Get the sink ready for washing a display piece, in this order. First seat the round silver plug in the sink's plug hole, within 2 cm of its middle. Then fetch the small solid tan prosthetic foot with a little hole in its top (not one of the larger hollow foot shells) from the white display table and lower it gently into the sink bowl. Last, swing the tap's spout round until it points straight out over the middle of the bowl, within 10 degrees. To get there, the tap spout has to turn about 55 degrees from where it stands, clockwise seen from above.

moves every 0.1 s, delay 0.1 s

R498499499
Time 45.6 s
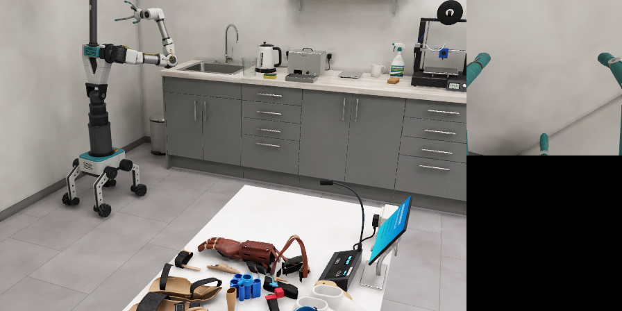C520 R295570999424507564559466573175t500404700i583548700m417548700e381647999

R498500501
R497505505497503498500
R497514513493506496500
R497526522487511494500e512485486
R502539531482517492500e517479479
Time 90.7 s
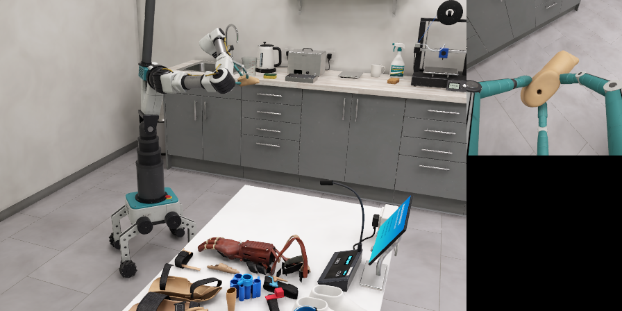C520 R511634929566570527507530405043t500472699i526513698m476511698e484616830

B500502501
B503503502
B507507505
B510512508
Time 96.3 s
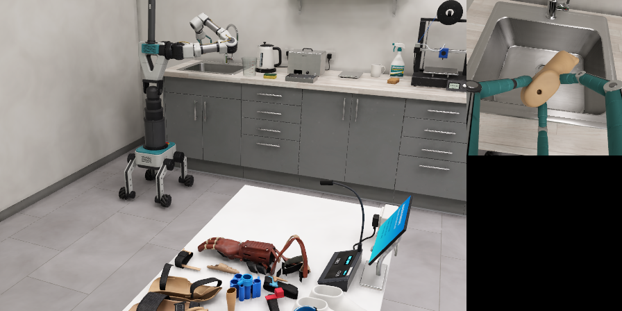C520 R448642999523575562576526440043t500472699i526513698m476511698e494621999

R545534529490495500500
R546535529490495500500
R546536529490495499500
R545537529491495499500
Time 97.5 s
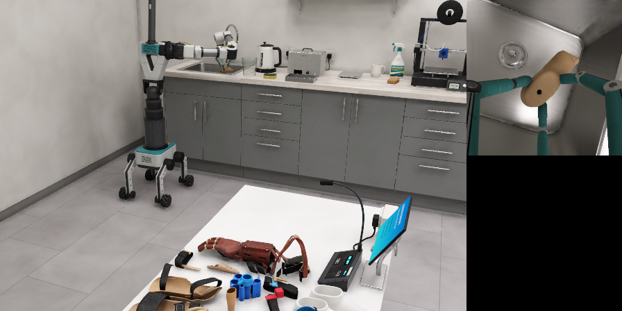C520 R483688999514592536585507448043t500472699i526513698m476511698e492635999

R504559511494497499500
R503555508495498499500
R501548505
R500540503499499500500
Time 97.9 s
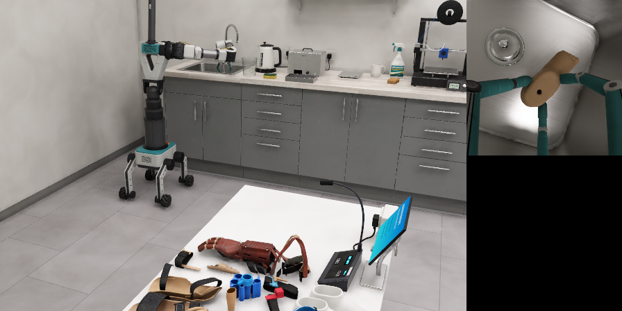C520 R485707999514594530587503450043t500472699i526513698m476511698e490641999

R499531501
R499524500
R499517499
R499513499
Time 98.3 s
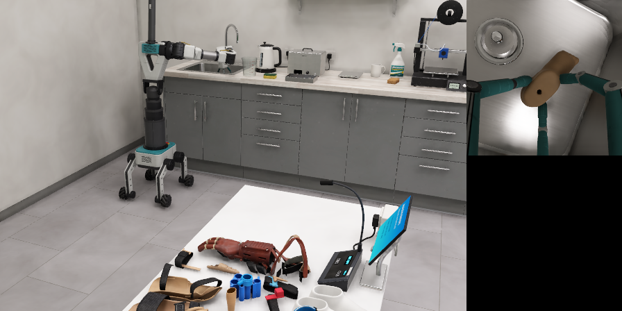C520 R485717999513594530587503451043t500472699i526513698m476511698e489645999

R498509499
R498506499
R498504499
R499503499
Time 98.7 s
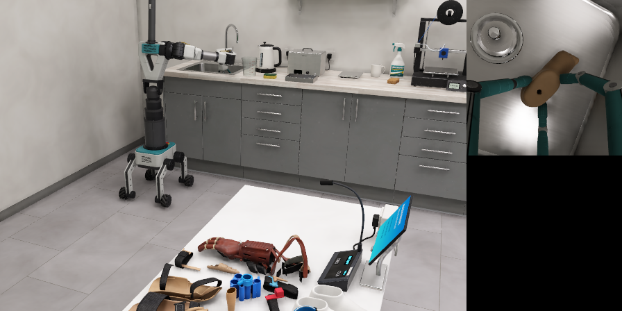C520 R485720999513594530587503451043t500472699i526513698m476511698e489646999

hold
hold
hold
R499499500499500500500t500515497i490489497m508489497
R499498500t500501500i500500501m500500501
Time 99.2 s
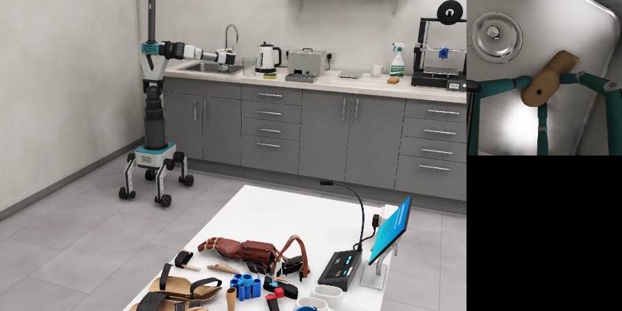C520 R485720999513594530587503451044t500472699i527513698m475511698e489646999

Rt500499500i501500500m499500500
R498496499t500499500i501500500m499500500
R498492499t500499499i501500499m498500499
R498485499t500498499i502500499m498500499
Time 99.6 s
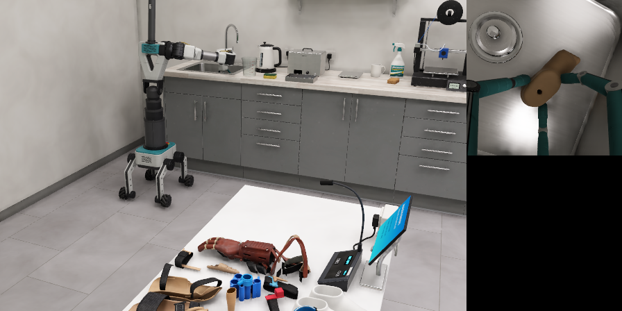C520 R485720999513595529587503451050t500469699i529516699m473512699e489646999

R498475498t500491500i508504500m491506500
R499465498t500485501i513508501m488510501
R500453497501499499500t500488501i509507501
R502444497502497499500
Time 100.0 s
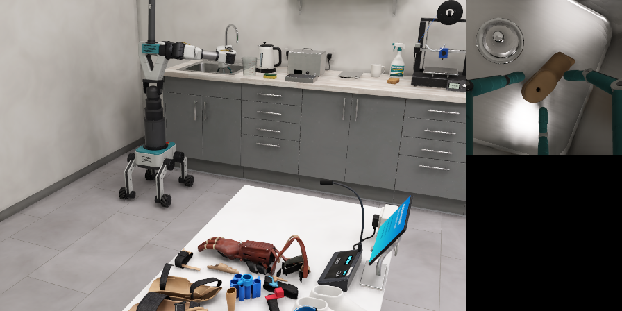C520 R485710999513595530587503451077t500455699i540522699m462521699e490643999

R506436497504495498500m498502500
R510433497505493497500
R516432498507490496500
R521432499508487496500
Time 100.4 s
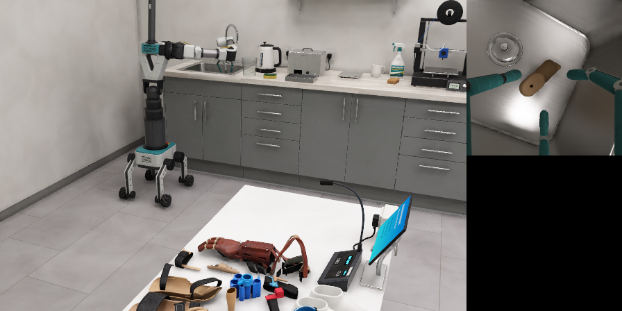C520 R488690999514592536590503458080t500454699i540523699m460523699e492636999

R526434500510485495500
R529436501512484494500
R531437502513483494500
R532438502513482493500
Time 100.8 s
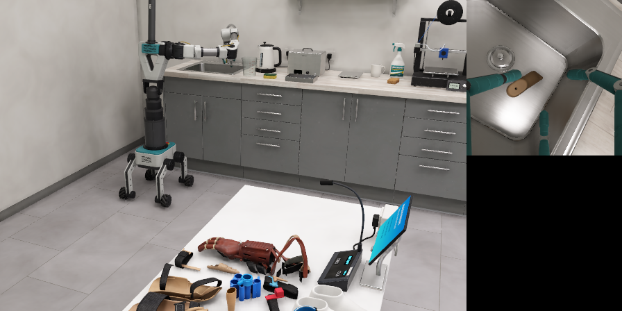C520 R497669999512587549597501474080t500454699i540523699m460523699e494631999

R532437502513482493500
R531438503513482493500e502490490
R529437507513482493500e501487498
R527436512512482493500e498488508
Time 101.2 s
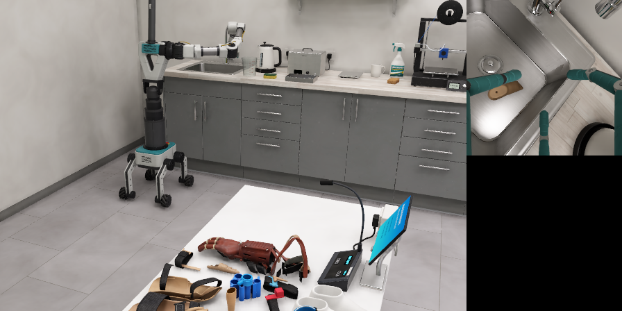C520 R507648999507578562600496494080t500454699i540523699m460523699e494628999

R523438519512483493500e496486520
R518438525511484493500e492486530
R513443528510485493500e490482536
R509448529508487494500e486482539
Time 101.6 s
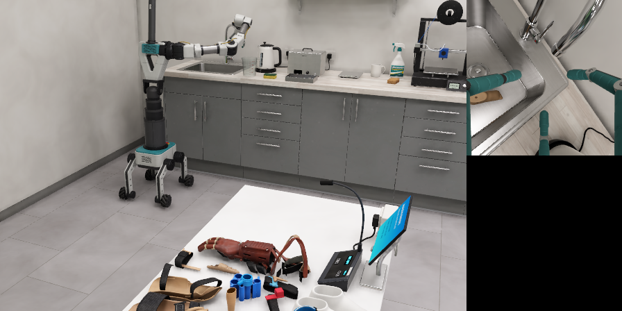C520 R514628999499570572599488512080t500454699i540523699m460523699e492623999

R505457527506489494500e485482537
R503464524505492495500e485483533
R501472520504494496500e487483527
R501478515503496497500e489485521
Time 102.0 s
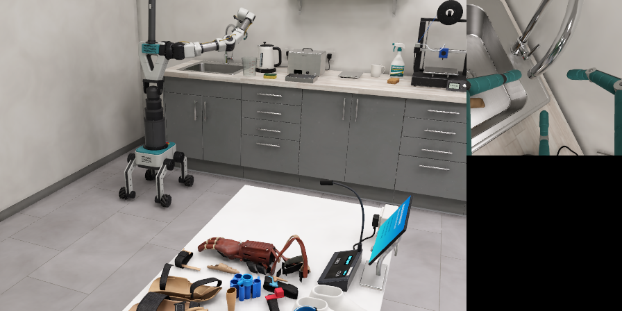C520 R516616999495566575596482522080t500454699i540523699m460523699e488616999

R500485509502497498500e492490514
Re495497508
hold
hold
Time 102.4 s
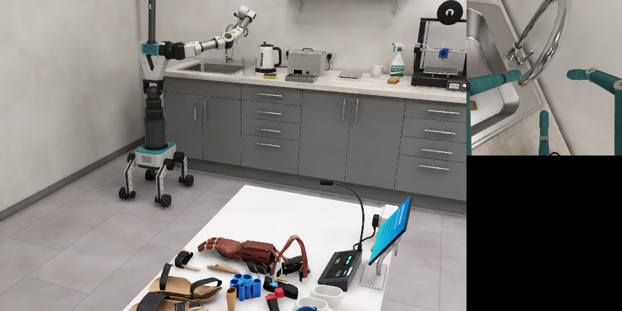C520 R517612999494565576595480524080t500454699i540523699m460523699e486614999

R498499500
hold
hold
R494499507
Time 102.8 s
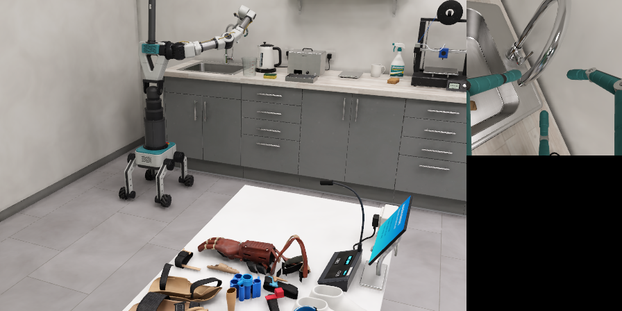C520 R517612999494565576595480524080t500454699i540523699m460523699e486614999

R490500515
R485500525
R481501531501500500500
R477501532501501500500
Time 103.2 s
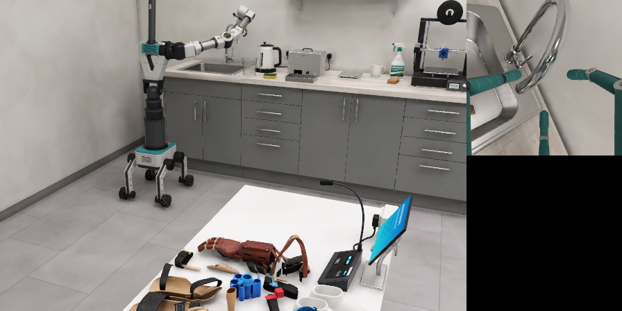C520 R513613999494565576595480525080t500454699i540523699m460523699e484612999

R473501528501504500500
R466500514500508500500
R460498499500513500500
R456498488500517500500
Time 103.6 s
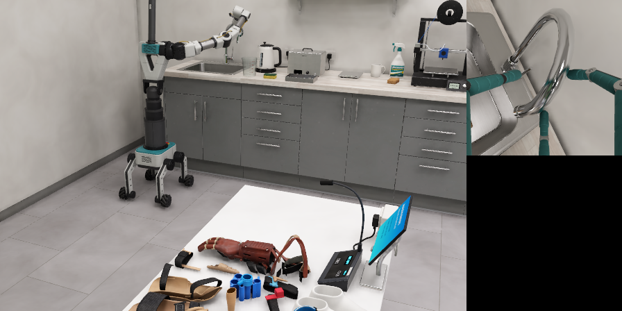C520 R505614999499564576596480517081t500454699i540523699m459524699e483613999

R453498485501518500500
R451499488501518500500
R451499492500518500500m501498500
R452499496500518501500
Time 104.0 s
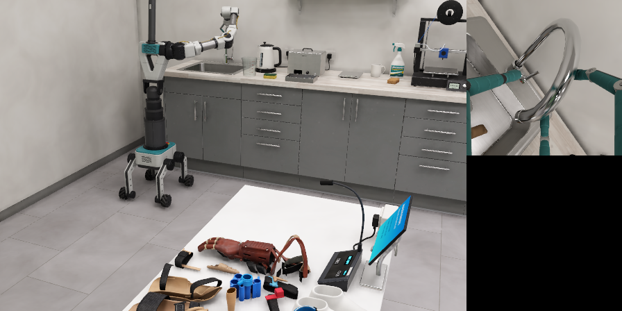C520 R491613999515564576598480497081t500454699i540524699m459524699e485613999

R454498500500517501500m501498500
R458498503500516500500i500498500m501500500
R463498504500514500500
R469498505500512500500i501497500
